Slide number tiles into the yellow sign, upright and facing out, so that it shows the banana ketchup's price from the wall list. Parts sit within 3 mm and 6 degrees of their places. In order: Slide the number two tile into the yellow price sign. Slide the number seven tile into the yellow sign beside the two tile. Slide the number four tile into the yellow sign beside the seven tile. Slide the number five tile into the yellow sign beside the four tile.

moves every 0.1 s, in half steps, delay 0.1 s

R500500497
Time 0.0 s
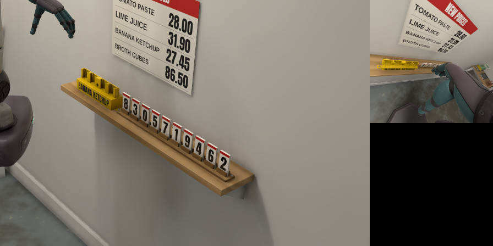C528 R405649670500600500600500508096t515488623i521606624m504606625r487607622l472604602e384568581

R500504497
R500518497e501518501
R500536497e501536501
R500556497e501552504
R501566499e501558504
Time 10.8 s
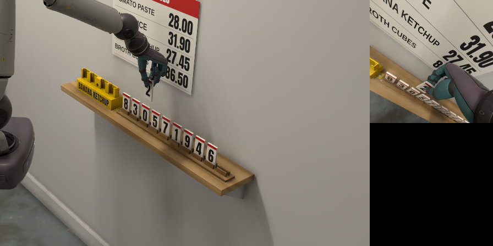C528 R481680657501600500572499569003t516537625i524556626m507555626r490540564l479539558e397588592

R396498611501498499500
R393498611
R393498611501498499500
R393498611
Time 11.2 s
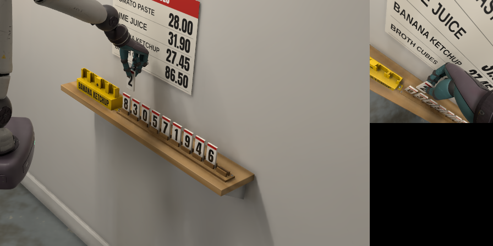C528 R466680674502600500571499570003t516537625i524556626m507555626r490540564l479539558e392588597

R396498611500498500500
R394498612
R396498611
R394498609501498499500
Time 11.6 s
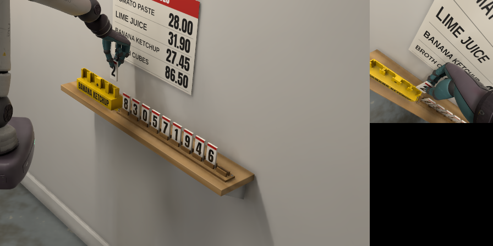C528 R450680691502600500571499571003t516537625i524556626m507555626r490540564l479539558e387590603

R400500604
R406500598
R418502585
R431504575
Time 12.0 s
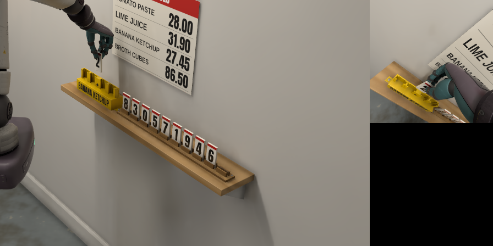C528 R435680708502600500570498571003t516537625i524556626m507555626r490540564l479539558e381593612

R446510556
R460516542
R475518523
R486516512
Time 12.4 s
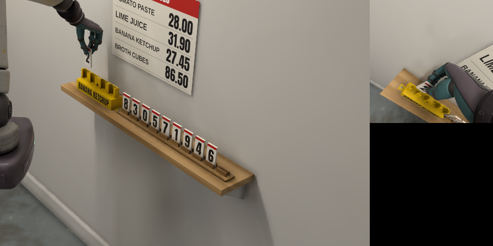C528 R425681718502600500570498571003t516537625i524556626m507555626r490540564l479539558e377596619

hold
hold
hold
R500500497
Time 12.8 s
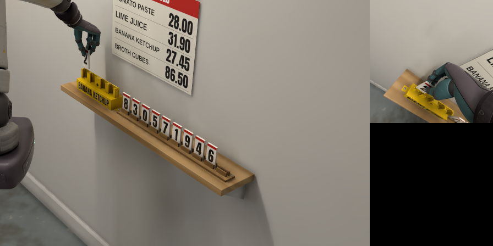C528 R424683720502600501570498571003t516537625i524556626m507555626r490540564l479539558e377597621

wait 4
R501498496
hold
hold
hold
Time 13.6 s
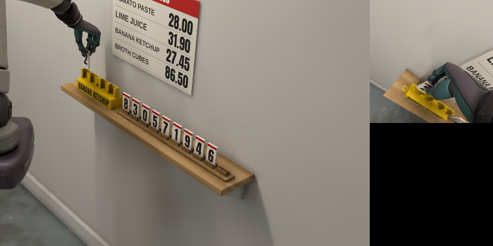C528 R424683720502600501570498571003t516537625i524556626m507555626r490540564l479539558e377597621

hold
R500504497
R500510497500502500500e490506510
R501518496
R500522497
R500518497
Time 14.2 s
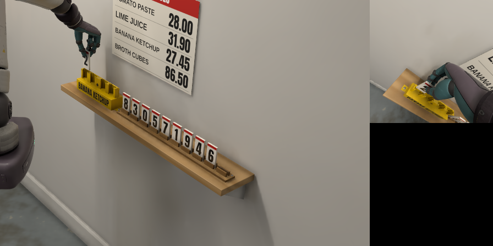C528 R424685719502600501570498571003t516537625i524556626m507555626r490540564l479539558e376598621

hold
hold
hold
hold
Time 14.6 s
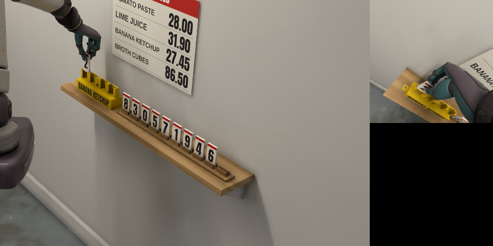C528 R424687719502600501571498571003t516537625i524556626m507555626r490540564l479539558e375598622

R499512499
R499524499501502501500
R499536499
R499540499
R499534499
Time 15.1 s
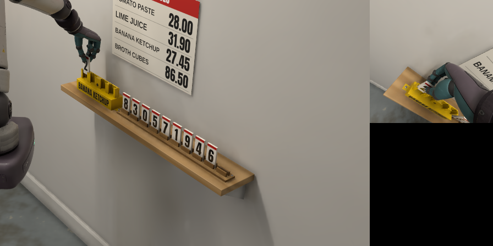C528 R424690719502600501571498571003t516537625i524556626m507555626r490540564l479539558e375599624

R499526499
hold
R500506497
hold
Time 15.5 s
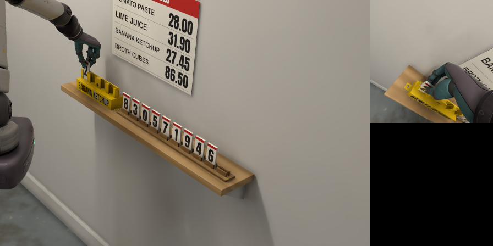C528 R424695719502600501571498570003t516537625i524556626m507555626r490540564l479539558e375601626

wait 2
R499498499t500502500m500499500
Rt500499500i500499500m500500501
R499496499t500498500i500502500m500502500
R499492499t500496500i500505500m500504500
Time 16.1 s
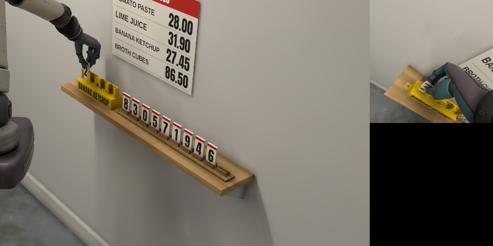C528 R424695719502600501571498570004t515537625i524556626m507555626r490540564l479539558e375601626

R500478497t500490499i501512500m500511499
R504460493i500511500m500511500r500500501l500500501
R521448476i499507500
R540446453
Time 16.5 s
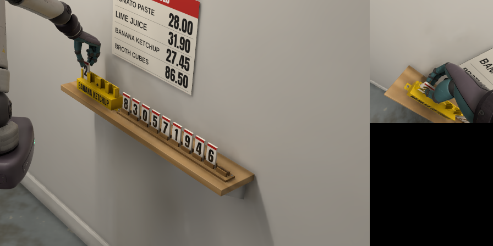C528 R424693719502600501571498570021t515529624i525565626m507564626r490540565l479539558e375600625

R568460424r500500501l500500501
R587478404
R600494388
R605502382
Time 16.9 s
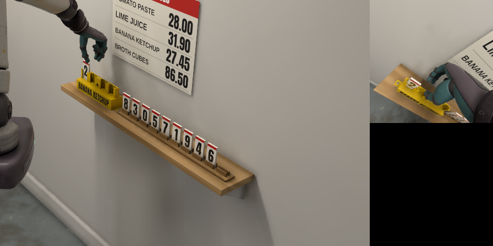C528 R432686711502600501571498570027t515526624i523568626m507568626r490540566l478539559e379595617

R607504381500502500500
R608506379
R607506378
R607506378499502501500
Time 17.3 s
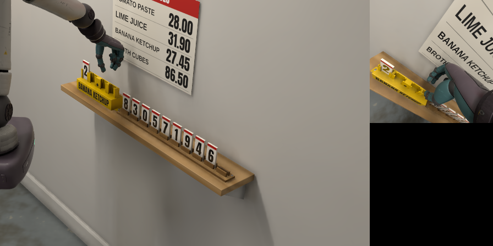C528 R448686693502600501571498570027t515526624i523568626m507568626r490540566l478539559e387591607

R605504379
R607506381
R607506381500502500500
R608506379
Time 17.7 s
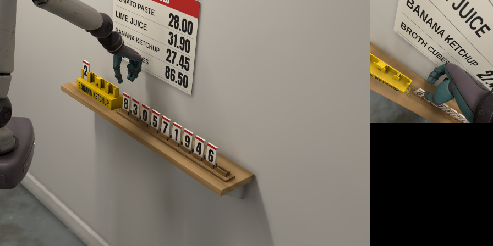C528 R465688675501600501572499569027t515526624i523568626m507568626r490540566l478539559e395589599

R607506378500502500500
R607506378500502500500
R601506384
R596508392500502500500
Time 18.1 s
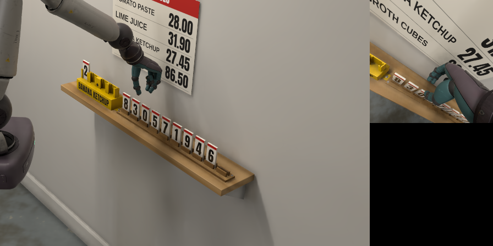C528 R481689658500600501573499569027t515526624i523568626m507568626r490540566l478539559e403589592

R583510405
R569516420e545512482
R550524440
R533530460
